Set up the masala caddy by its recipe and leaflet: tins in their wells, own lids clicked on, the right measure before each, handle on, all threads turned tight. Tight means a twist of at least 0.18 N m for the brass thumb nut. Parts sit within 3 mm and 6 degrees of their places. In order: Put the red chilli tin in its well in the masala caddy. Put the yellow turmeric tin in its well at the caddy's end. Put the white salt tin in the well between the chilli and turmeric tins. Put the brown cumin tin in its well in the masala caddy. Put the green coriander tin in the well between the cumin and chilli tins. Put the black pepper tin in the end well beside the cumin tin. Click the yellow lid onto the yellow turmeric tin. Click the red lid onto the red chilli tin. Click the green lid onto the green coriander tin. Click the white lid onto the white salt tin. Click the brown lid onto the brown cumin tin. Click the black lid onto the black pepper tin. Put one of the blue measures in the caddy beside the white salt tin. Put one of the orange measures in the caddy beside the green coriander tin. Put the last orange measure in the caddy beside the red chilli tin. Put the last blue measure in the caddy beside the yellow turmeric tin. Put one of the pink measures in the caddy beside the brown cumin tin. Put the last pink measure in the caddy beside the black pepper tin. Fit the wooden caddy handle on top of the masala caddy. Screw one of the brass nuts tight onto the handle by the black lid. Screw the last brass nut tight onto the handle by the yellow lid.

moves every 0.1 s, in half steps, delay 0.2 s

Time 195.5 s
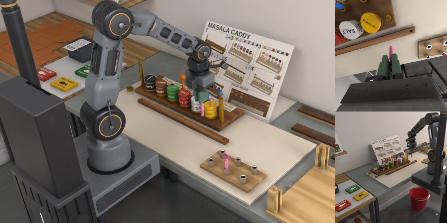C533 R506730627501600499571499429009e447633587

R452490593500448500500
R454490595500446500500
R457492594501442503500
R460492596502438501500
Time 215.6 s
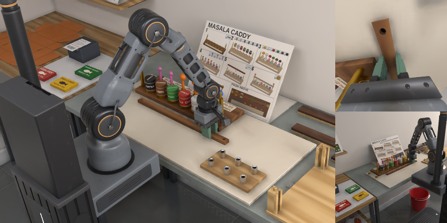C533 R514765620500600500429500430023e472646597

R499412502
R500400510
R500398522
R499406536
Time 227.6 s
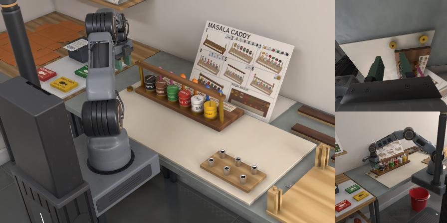C533 R432745714501600499569500573039e431661637

R501552498
R501526498
hold
R500500500
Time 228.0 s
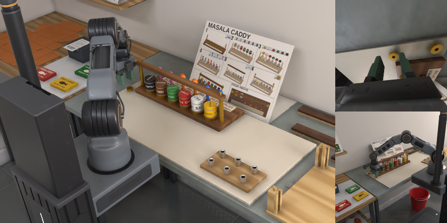C533 R432758714501600500569500572039e431666640

hold
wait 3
R506508502500512500500
R510516502500522500500
R509526501500518500500
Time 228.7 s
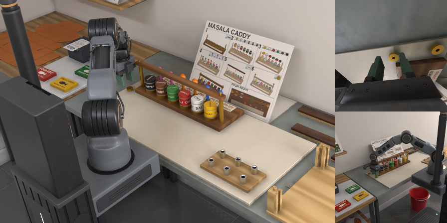C533 R433759714501600500573500568039e431666641

R504532501500510500500
R502532501
R502526501
R500512500
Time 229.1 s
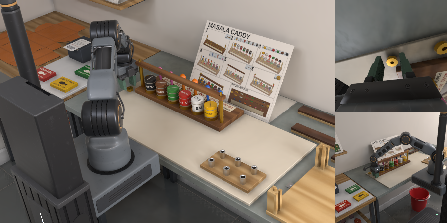C533 R434766714501600499578500563039e432670643

hold
hold
R500500500502500501461
hold
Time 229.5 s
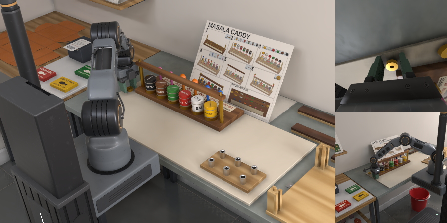C533 R434766714501600500578500563039e432671643

hold
hold
hold
hold
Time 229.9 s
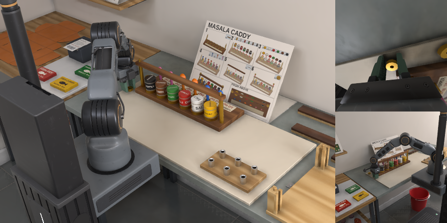C533 R434766714500600500578500563027e432671643

R500486500
R500458500
R500426500
R501404498
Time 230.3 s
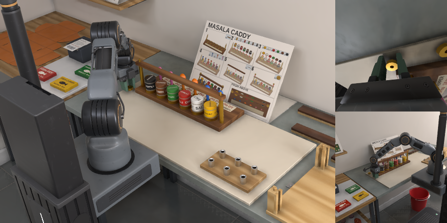C533 R434760714500600500578499563027e432668642

R504402498498490499500
R507414497498474499500
R508430496500460500500
R511438495500452500500
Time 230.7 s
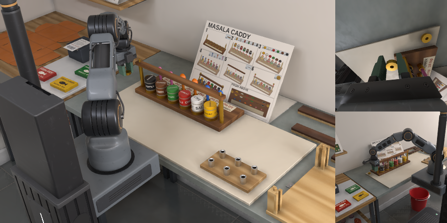C533 R435740714501600500569499573027e432660636

R513440495500448500500
R515436493500446500500
R516436491498448499500
R517434493498448499500
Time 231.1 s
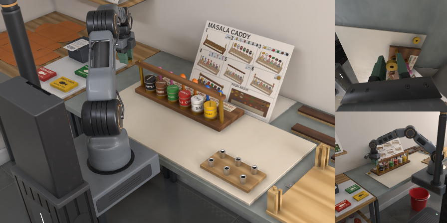C533 R438726712500600500534500594027e433654631

R517436493500448500500
R518442491500446500500
R517454493500446500500
R513470495500448500500
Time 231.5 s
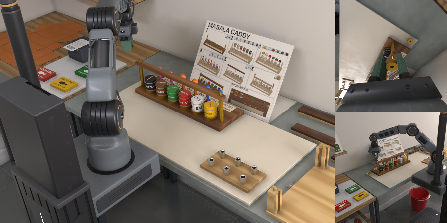C533 R441714711500600500499500600027e434651627

R508480496500448500500
R508484496500446500500
R508486496498448499500
R509486497498446499500
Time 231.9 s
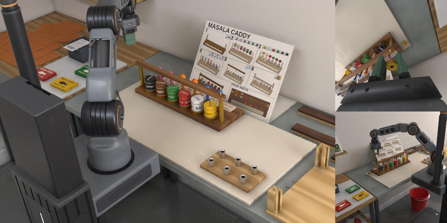C533 R444709709500600500459500591027e435649626

R509486497501448498500
R511488495500448500500
R512496494500450500500
R513510495500454500500
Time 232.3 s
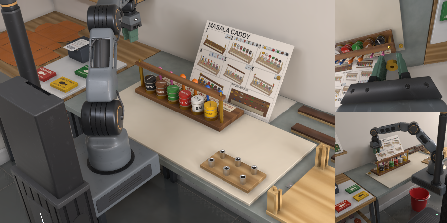C533 R446706709501600500426501568027e436649625

R512536494500466500500
R505574496500484500500
R501586498
R500570500
